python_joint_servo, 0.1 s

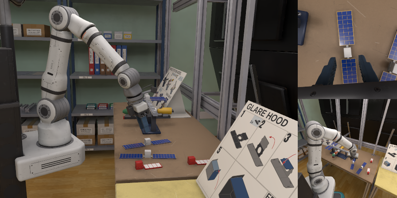R joints 57 7 128 22 34 -60, 331 -333 78, 30 -8 -95, -23 -97 1, 42. Torso joints 357. Base. Camera -297 -1170 429, 60 77 -21, 79 -61 2
arm.servo_j([0.997, 0.114, 2.227, 0.380, 0.597, -1.055])
arm.gripper.move(0.042)
torso.move(0.357)
base.move(0.000, 0.000, 0.000)

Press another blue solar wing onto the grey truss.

arm.servo_j([0.994, 0.116, 2.224, 0.368, 0.596, -1.041])
